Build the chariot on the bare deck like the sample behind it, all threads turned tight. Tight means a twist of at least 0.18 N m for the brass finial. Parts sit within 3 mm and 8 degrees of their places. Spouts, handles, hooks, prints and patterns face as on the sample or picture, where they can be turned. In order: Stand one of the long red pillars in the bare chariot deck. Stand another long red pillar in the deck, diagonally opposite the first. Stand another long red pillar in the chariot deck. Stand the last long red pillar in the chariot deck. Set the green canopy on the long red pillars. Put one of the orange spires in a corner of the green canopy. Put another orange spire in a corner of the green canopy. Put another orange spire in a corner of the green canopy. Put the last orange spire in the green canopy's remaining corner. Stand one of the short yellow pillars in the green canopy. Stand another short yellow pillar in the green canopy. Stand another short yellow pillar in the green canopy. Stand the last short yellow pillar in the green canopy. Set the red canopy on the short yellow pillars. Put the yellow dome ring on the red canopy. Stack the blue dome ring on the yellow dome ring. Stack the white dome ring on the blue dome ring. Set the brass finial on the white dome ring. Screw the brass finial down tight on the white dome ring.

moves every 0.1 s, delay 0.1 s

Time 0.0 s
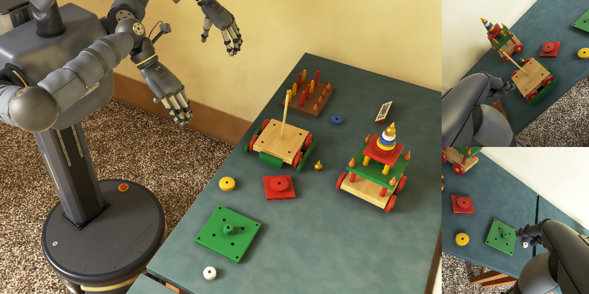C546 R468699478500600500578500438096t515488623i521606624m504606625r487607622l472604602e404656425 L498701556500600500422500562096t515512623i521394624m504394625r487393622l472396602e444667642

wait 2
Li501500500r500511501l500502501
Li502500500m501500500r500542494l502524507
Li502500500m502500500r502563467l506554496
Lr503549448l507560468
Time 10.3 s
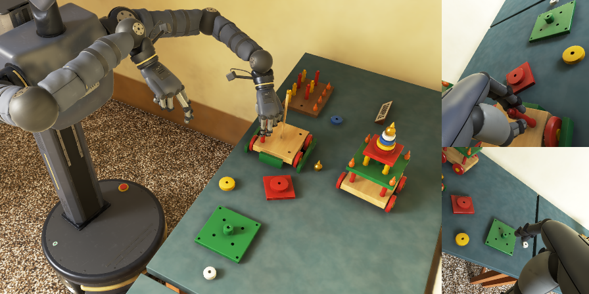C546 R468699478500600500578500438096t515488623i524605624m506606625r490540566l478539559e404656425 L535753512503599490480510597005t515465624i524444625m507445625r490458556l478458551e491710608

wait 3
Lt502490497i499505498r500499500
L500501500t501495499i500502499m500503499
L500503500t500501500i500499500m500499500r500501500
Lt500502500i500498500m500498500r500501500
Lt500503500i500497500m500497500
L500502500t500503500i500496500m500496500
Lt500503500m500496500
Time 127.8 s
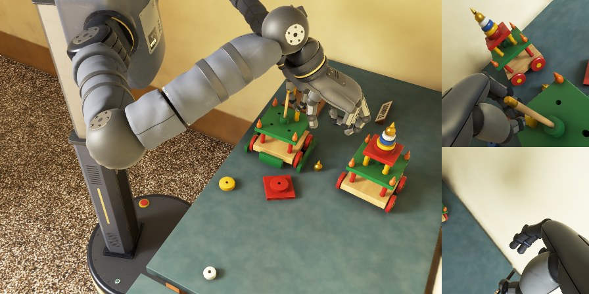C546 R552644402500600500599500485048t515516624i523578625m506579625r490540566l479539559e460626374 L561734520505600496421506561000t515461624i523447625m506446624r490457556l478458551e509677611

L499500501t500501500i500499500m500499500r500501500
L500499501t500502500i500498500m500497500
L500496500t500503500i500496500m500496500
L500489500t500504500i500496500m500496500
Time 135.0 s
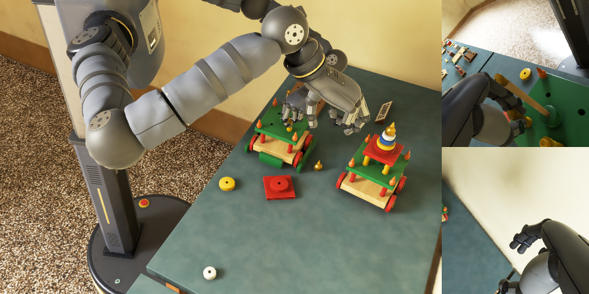C546 R551644402500600500599500485048t515516624i523578625m506579625r490540566l479539559e460627374 L555738507491599494584511553005t516465624i523446625m506444625r490457556l478458551e528674572

L500504501
L500500500
Lm500506497
hold
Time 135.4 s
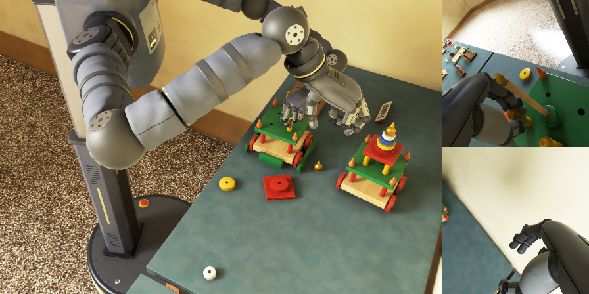C546 R552644402500600500599500485048t515516624i523578625m506579625r490540566l479539559e460627374 L555738507491599494584511553004t515464624i524447625m506444625r490457556l478458551e528674572

hold
L500500500
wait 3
Lt500491497
L500501500t500496499i499502500m500503499
L500503501t500501500i500499500m500499500
L500504501t500502500i500498500m500498500
Lt500503500i500497500m500497500
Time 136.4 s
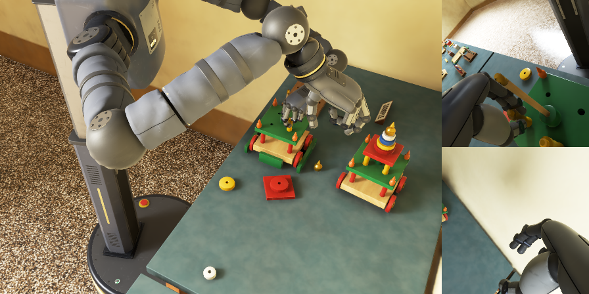C546 R552644402500600500599500485048t515516624i523578625m506579625r490540566l479539559e460627374 L555738507491599494584511554006t515465624i524446625m506442625r490457556l478458551e528674572

Lt500503500i500496500m500497500
Lt500503500m500497500
Lt500501500i500498500
Li500496500m500498500r500502502l500501501
Li500496500r500502506l501502505
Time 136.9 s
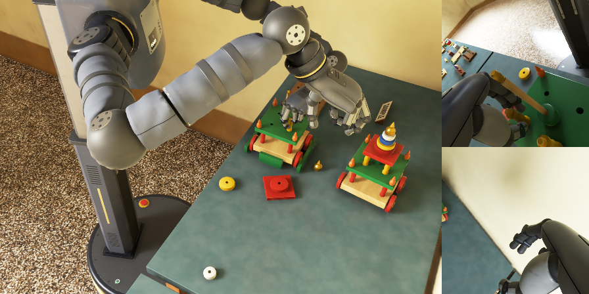C546 R552644402500600500599500485048t515516624i523578625m506579625r490540566l479539559e460627374 L555739507491599494584511554014t515469624i524441625m506438625r490457556l478458551e527675571

Lt500501500l500501503
L500496500501500499500i500498500l501501505
L500490500502500498500r500500502l501501504
L500486500502500497500r500500502
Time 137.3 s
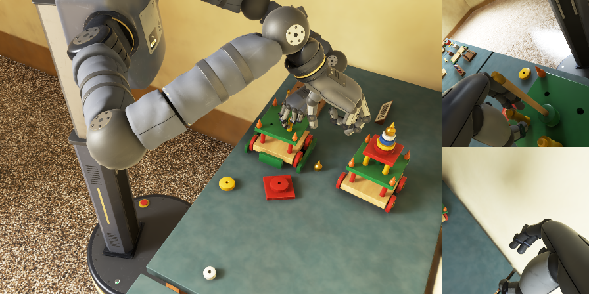C546 R552644402500600500599500485048t515516624i523578625m506579625r490540566l479539559e460627374 L555738507491599495584510554017t515469624i524437625m506437625r490460562l478460555e528674572

L500485499501500497500r500500502l500500502
L500488499501500498500r500500502
Lr500500502l500500501
hold
